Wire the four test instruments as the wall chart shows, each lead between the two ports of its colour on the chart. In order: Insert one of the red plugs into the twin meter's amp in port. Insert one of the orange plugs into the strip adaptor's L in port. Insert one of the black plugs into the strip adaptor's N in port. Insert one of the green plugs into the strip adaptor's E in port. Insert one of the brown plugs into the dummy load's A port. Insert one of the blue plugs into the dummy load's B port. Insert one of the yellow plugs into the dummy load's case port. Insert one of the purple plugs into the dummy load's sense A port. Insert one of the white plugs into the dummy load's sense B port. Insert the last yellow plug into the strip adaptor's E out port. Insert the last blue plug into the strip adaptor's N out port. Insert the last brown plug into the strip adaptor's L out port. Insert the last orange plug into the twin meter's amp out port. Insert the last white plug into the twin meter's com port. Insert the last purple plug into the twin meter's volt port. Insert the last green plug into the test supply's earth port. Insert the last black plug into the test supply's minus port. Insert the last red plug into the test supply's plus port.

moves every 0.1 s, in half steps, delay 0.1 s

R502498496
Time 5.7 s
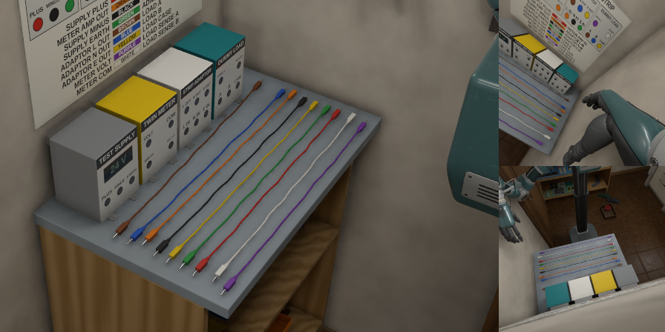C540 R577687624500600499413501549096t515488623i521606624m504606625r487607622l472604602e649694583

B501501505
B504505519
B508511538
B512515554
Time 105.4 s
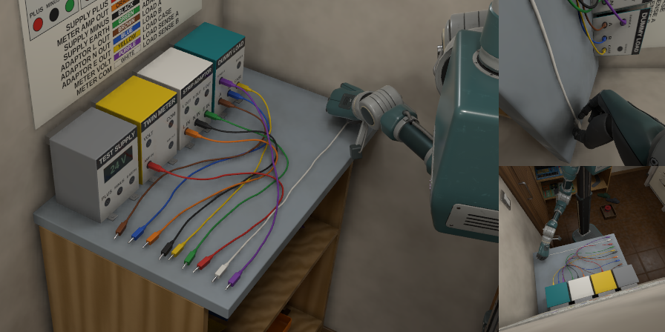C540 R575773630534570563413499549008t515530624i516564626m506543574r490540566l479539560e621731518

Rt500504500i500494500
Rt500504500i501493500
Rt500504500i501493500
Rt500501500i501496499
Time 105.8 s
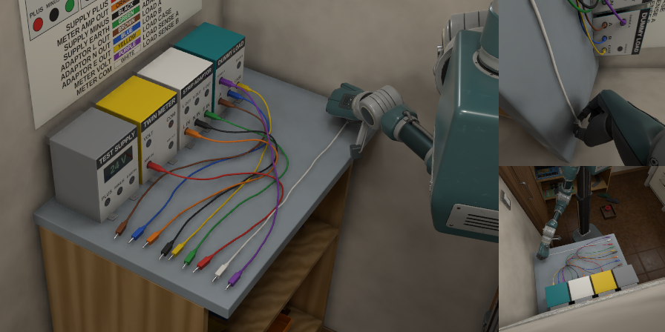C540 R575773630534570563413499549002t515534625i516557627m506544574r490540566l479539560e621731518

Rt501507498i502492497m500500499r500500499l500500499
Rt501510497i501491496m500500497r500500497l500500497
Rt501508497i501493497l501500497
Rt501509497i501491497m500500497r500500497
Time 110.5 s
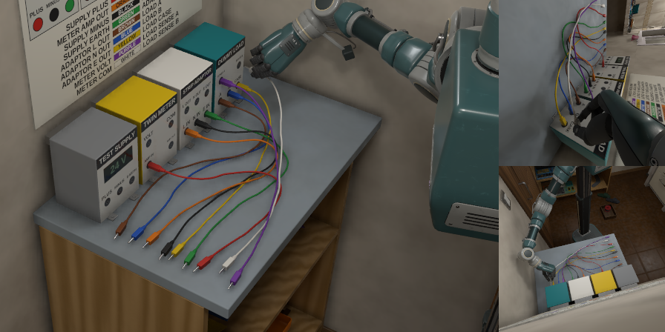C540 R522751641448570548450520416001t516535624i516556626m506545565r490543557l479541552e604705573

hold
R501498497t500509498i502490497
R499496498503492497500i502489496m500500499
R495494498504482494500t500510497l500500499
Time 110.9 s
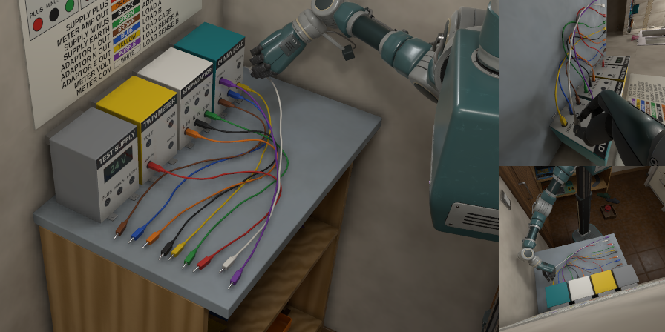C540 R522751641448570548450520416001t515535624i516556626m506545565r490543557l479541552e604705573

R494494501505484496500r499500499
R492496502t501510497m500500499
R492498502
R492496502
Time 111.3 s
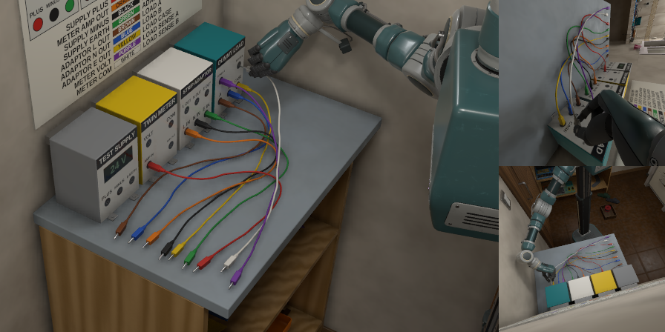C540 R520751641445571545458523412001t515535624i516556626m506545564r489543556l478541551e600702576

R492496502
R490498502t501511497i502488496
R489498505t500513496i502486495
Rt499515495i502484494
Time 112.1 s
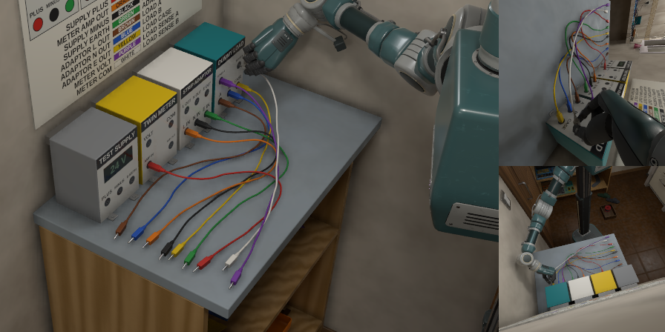C540 R518751643445571545458523412000t517536624i524555626m506545563r489543556l478541551e597701577

hold
Rt501519493
hold
R496498500t502525489i504472486
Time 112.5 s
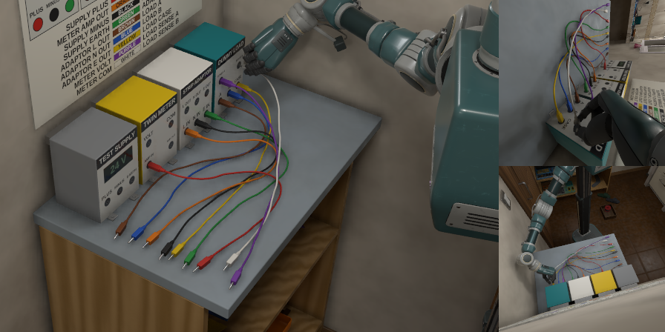C540 R518751643446571545458523412000t516536624i517556626m506545563r489543556l478541551e597701577

R491496504t503530486i506467482
R484494509
R482494513t503530486
R480492514
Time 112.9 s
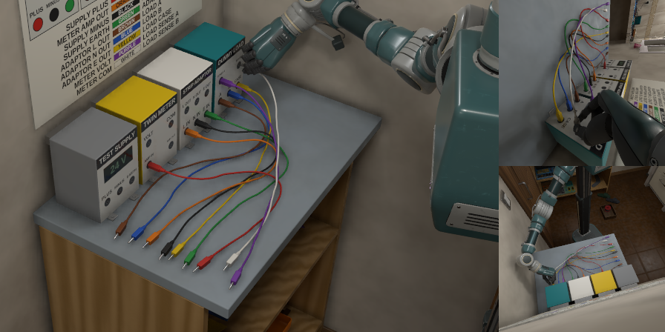C540 R517751644446571545458523412000t517537624i516556626m506545563r489543556l478541551e595700578

R476494515
R474494516
R479492512
R481494511
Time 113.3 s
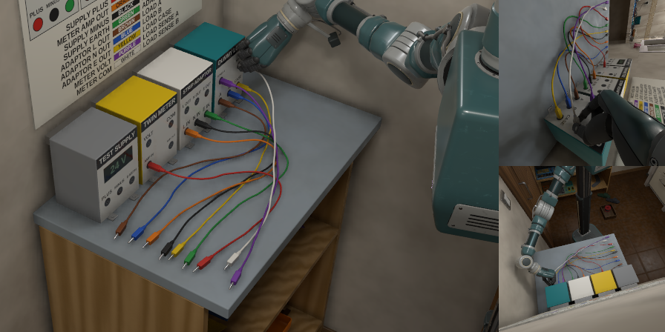C540 R515750645446572544459523412000t520537623i516556626m506545563r489543556l478541551e591698579

R481494511
hold
hold
hold
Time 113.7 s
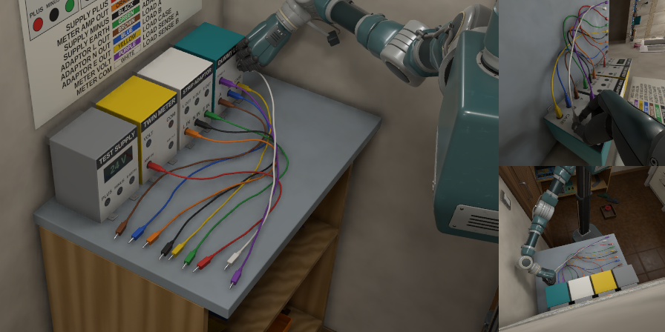C540 R515750646446572544459523412000t522538623i516557626m506545563r489543556l478541551e589698579

R496496500
R507496490t498522491i505473488
R508496488t499508497i501491497
R507490486500500500500t501500500i500501500
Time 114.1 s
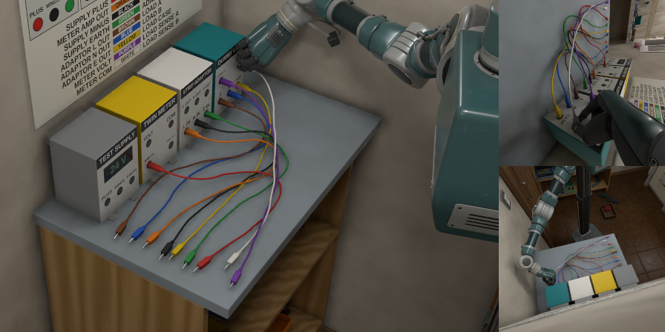C540 R515750645446571545458524412000t521537624i516556626m506545563r489543556l478541551e593699578

R512462477498502496500t501500500i500502500
R514434463493506490500t500500499i500502500
R503442426486514478500t499498499i499505500m500500501r500500501l500500501
R487470394477520464500t496494500i499507499m500498504r500500502l500500503
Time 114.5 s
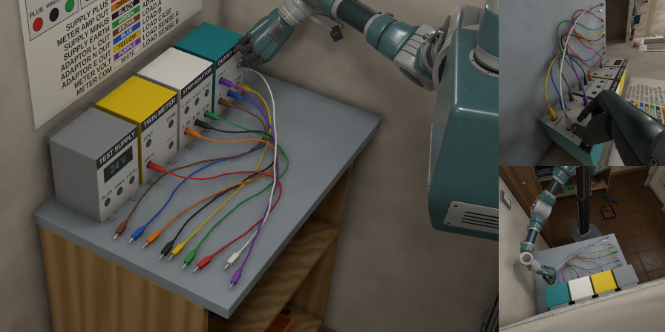C540 R517742640451575544457523413001t522536623i516558626m506545563r489543556l478541551e601699578

R473496378472526458500t495496501i499505499m500499503r500498506l500499503
R467504381467530458500m500499506r500499504l501498505
R465510386466532459500t497499501r501497504l501499503
R467508394465532461500r501498503l500500503
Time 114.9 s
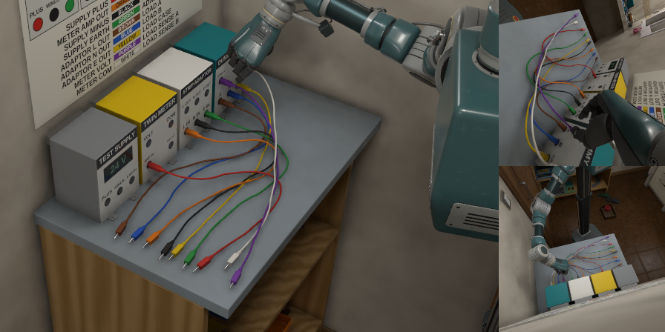C540 R513742618479591535448520417007t517531624i515564625m507544567r490541561l478540555e600699578

R468508398464536464500m500500502r500499503l500500502
R470508401463540468500t499500500i500499500m500500502
R471508403464544475500m500500502l501499502
R473508407466548478500t499502500i500498500m500501503r500501502
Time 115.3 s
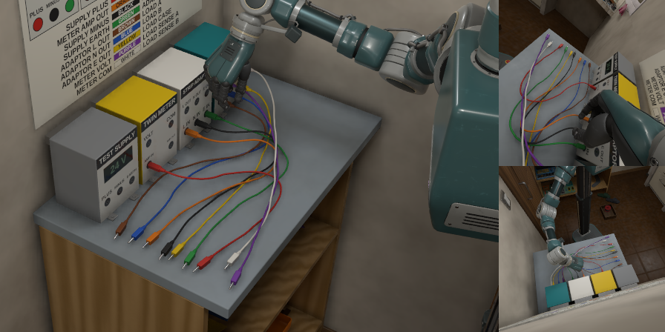C540 R507744593513599508430515430008t515530625i515564625m507543572r490540565l478540558e587704575

R473510409467550482500t500505499i500497499r500501501
R475508412470552487500t501513496i502489496m500500499r500501498l500500498
R476510414472554493500t500503499i500498499m499500500r500501500l501500500
R479512415474558496500t501507498i501494499m500500499r500500499l500500499
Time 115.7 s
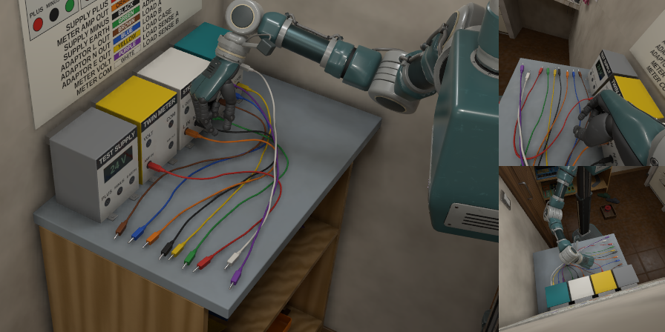C540 R502746576523596483413512452000t515536623i516559624m507544574r490540565l479539559e585709569

R480512414476558500500t501511496i502489497m500500497r500500497l500500498
R481514416479560503500t502516494i503484494r500500497l501500497
R480518414484560503500t499490503i498508503m500500502r500500502l500500502
R481522412485560505500m500500502r500500502l500500502e535556409
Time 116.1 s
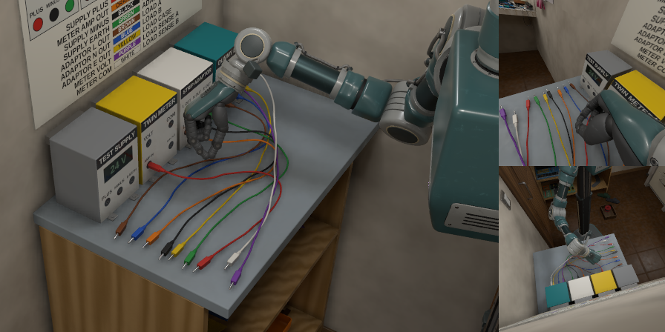C540 R497749558511591459401508490000t516543621i517553623m506544571r490541562l479539557e591720558

R482528407485560507500m500500502r500500502e534556392
R482538409488560508500m500500502r500500501l500500501e532550378
R486552421493554508500i500501500e531538380
R490562434494544507500r500500501e532522412
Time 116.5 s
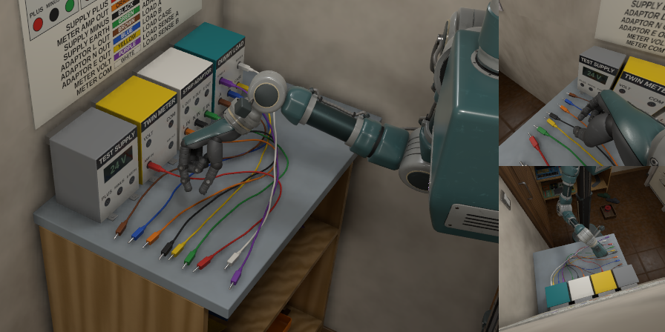C540 R491754539488586451405505532005t515533624i515561626m507544573r490540565l479539559e598731536

R493562455495528504500e528508461
R496552471499514503500e518498496
R499534487e510498507
R501516493
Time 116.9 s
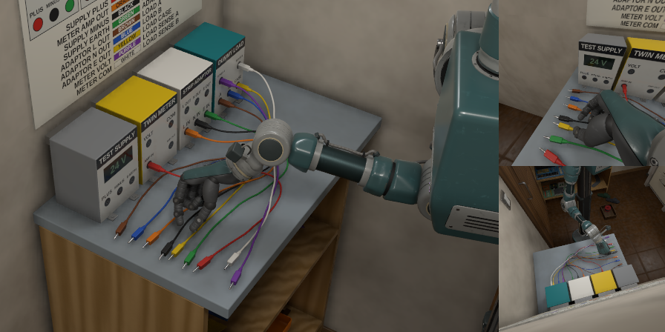C540 R489767528474584452415503552005t515532625i515561626m507544575r490540566l478539560e604733525

R502504495500500500500
hold
hold
hold
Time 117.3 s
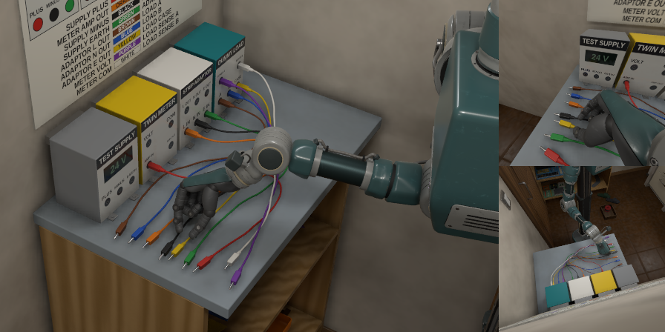C540 R489769528474584452415503552005t515532625i515561626m507544575r490540566l478539560e604733525

hold
hold
R500498500
hold
hold
R501500497
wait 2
R502502495
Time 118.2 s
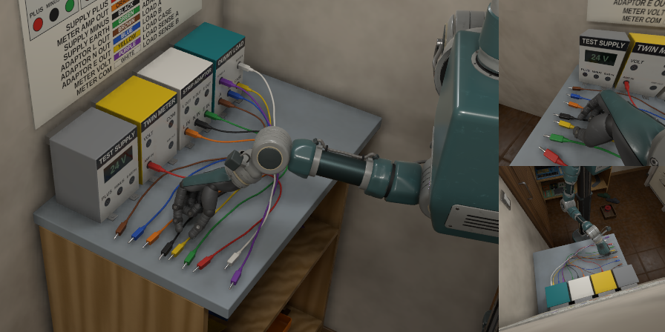C540 R489769528474584452415503552005t515532625i515561626m507544575r490540566l478539560e604733525

R502506490498498501500
R503508488498496501500
R504508489
R503508492501498502500
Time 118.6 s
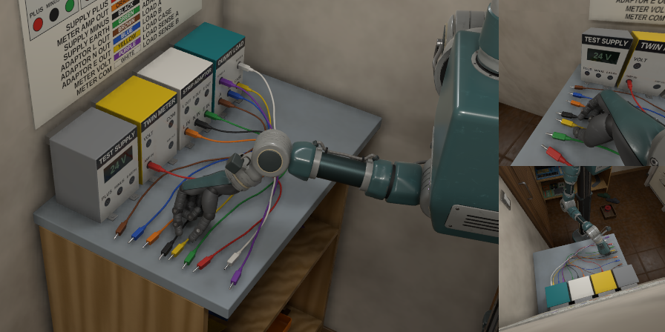C540 R489770527474583451414503551005t515532625i515561626m507544575r490540566l478539560e604733525

R502510495
R501510497
R501510497
R501510497
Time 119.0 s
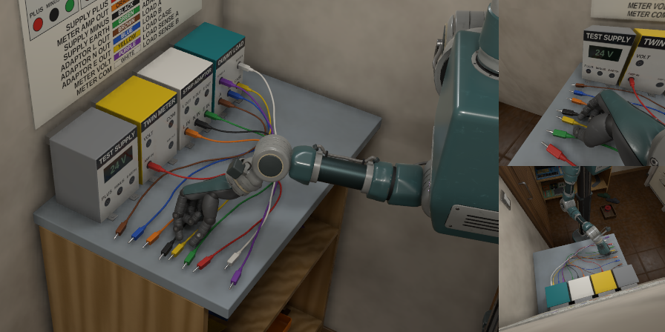C540 R489772526474583451414502551005t515532625i515561626m507544575r490540566l478539560e605733525

R501510497
R501498497
R501498497
hold
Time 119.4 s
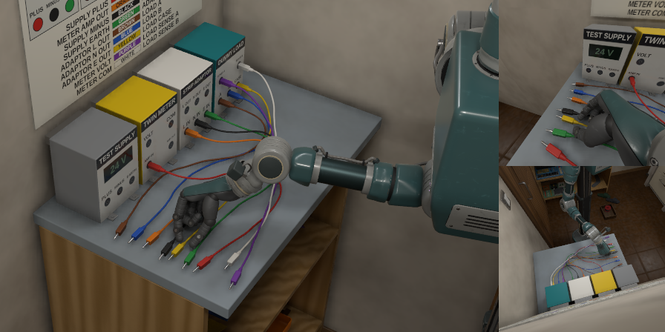C540 R489773526474583451414502551005t515532625i516561626m507544575r490540566l478539560e605733525

hold
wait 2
R495500503
R490498507
R492498506
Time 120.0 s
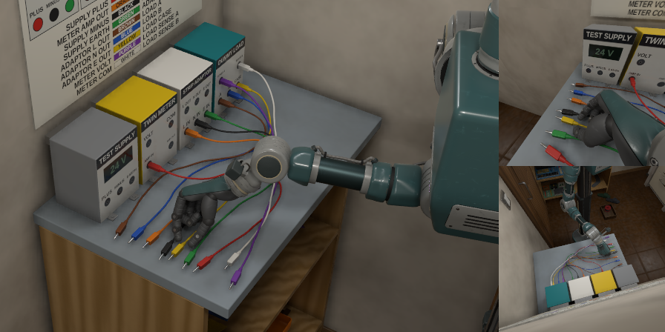C540 R488773527474583451414502551005t515532625i516561626m507544575r490540566l478539560e603733526

hold
R504494494
R508492488
R503496483e501500502
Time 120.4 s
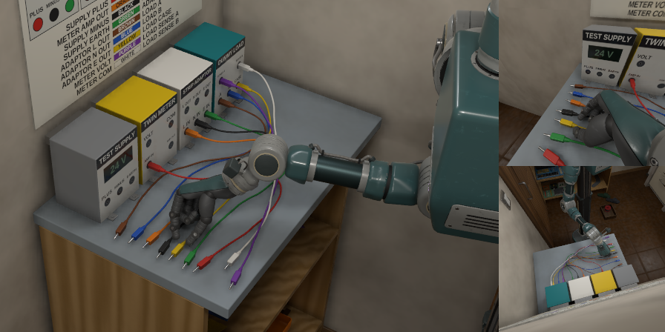C540 R488772527474583451414502551005t515532625i516561626m507544575r490540566l478539560e603733526

R495502480e494498507
R491502480e492498510
R492502482e491498509
R494502487
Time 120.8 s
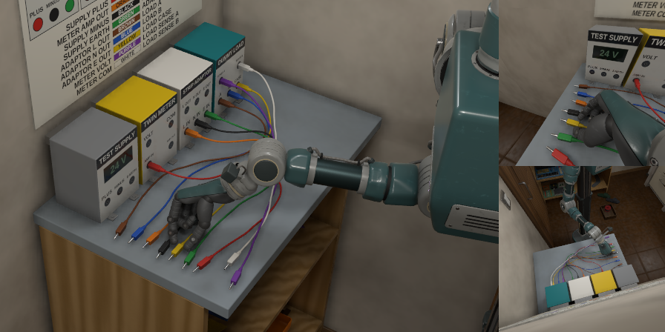C540 R487773523474583451414502551005t515532625i516561626m507544575r490540566l478539560e603733526

hold
R501500497
Rt500503500i500497500
Rt500506500i501494500
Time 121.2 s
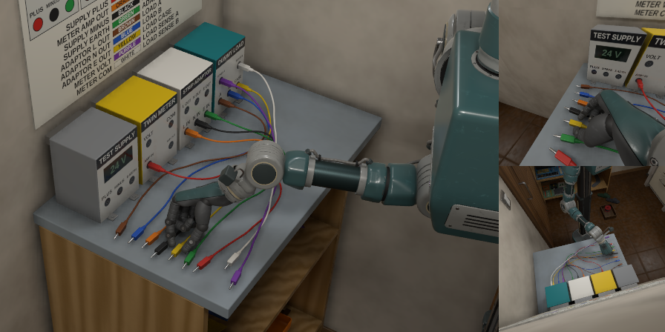C540 R486773523474583451414502551005t515533625i516561626m507544575r490540566l478539560e602733527

hold
Rt500502500
Rt500507497i501493497m500500499r500500499l500500499
Rt501512495i502487495m500500497r500500497l501500497
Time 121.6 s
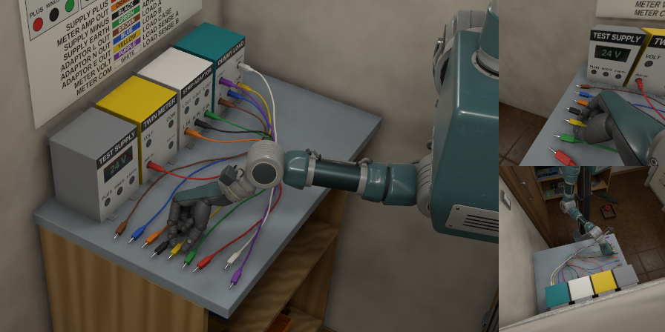C540 R486773523474583451414502551001t515535625i516558626m507544575r490540566l478539560e602733527

R501500497i502489496
Rt501507498i501494498m500500497r500500497l501501497
Rm500500497r500500497l501500497
Rm500500497r500500497l500500498
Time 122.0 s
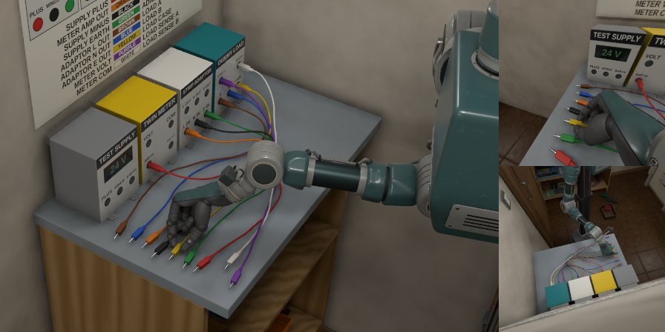C540 R486773523474583451414502551000t515536624i517557626m507544571r490540562l479540556e602733527

Rm500500497r500500497l500500498
R503492497499500498500
R508462498498502496500m500500497r500501498l500501498
R518428501497508495500
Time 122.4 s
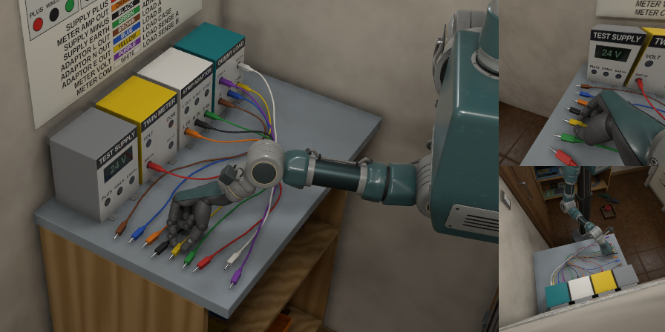C540 R487770523475583451414504551000t515536624i516557626m507544567r490540559l479540553e602733527

R538400502491522486500e511500495
R554386504486534478500t501509498i501491497m500501498r499501499l500501499e510498507
R567386516479544474500t501510497i501490496m500501498e501500506
R573396535475548474500t501512496i501488496m500501498r500501498l500501499
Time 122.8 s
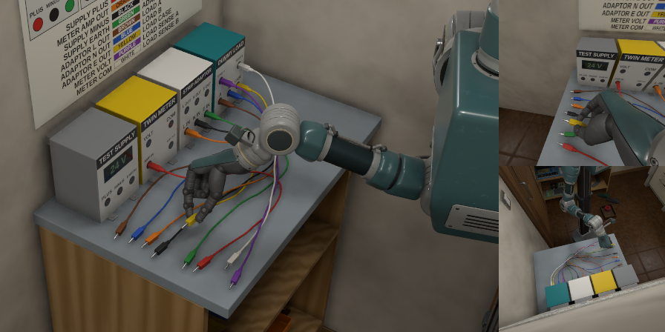C540 R496748524474582449429519567000t515536624i516557625m507545565r490542557l478541552e604733526

R574420561474552477500t501513495i502487495
R571442586476554480500t502514495i503485495m500500499r500501499
R567464603478556486500t502515495i503484494e506494517
R562478615482560490500m500500499e522488534
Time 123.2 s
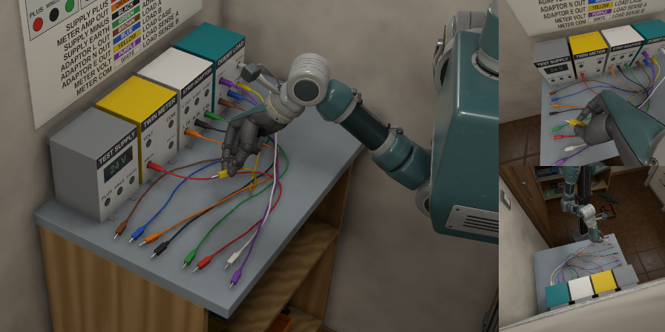C540 R508735538466577447457538582000t515537624i517557626m507545563r490542556l478542551e603733526

R558492621491562495500e526490528
R553498621501562497500e520494511
R546506620510560498500
R539512618518560496500
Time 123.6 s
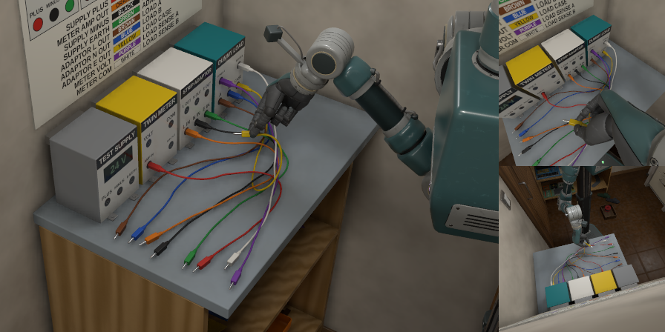C540 R520734568446577466502542591000t515537624i517557626m507545563r490543556l478542551e608732530

R527524620526558495500
R510536618529556491500e467506495
R487552610530552488500
R463564596528546485500
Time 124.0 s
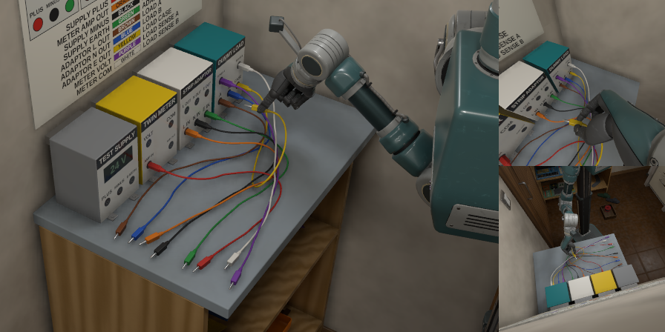C540 R523740591443582498535526590000t515537624i517557626m507545563r490543556l478542551e605732530

R446558580523534487500
R440542565516522491500
R442522546509512496500
R451508531
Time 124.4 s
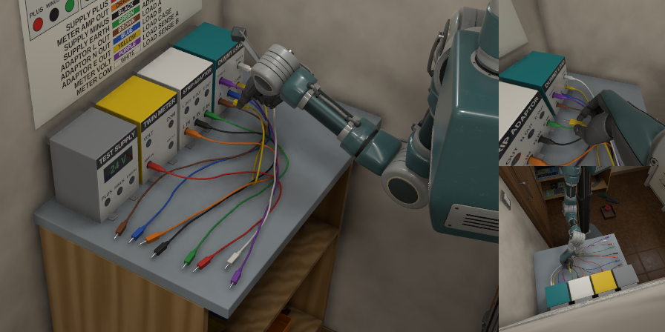C540 R512751608452585521556511582000t515537624i517557626m507545563r490543556l478542551e590732532

R468500517
R486498504
R497498499t503510497i501489496
Rt502506498i500493497
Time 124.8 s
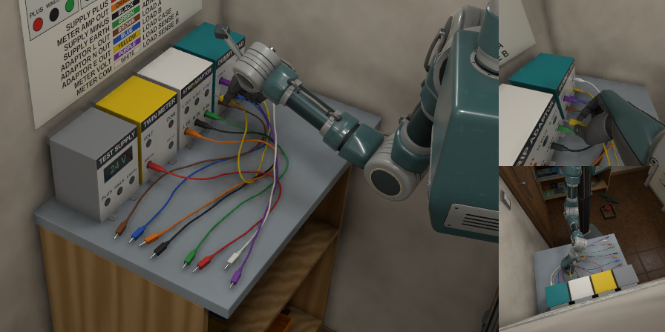C540 R507751612452585522556510582000t515536624i517557626m507545563r490543556l478542551e583730535

Rm500500501
Ri501493498
R498498496t501508498r500500501
R496496495i501491497r499500500
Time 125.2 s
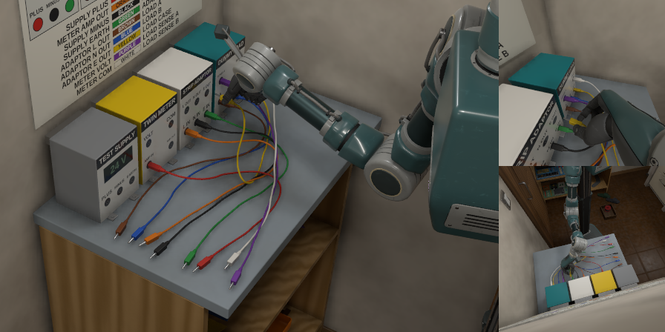C540 R507751612452585522556510582001t517536624i516557626m507545563r490543556l478542551e583730535

R493496494500498500500t500509498e498496510
R492496497m500500499r500501499
R492496502t500509497
R491496504
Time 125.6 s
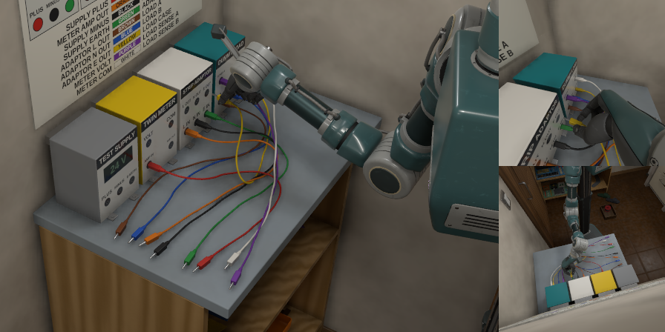C540 R505751612452585522556510582000t517536625i516557625m507545563r490543556l478542551e582730536

R491498504
R491498504
R492498502
R492498502
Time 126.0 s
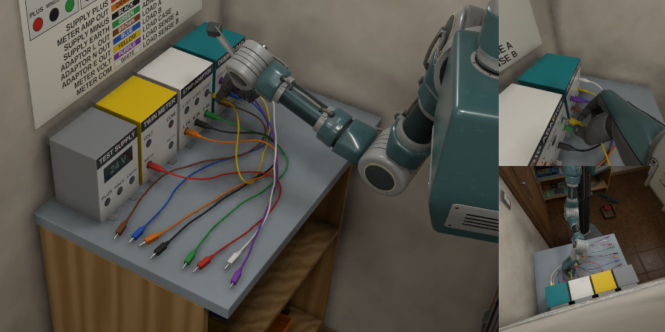C540 R503751613452585522556510582000t516536624i516557625m507545563r490543556l478542551e580729537

R491498504t501510497i502490497
R487498506t501512497i502488496
R487498506t503514495i503485494
Rt503516494i503483493
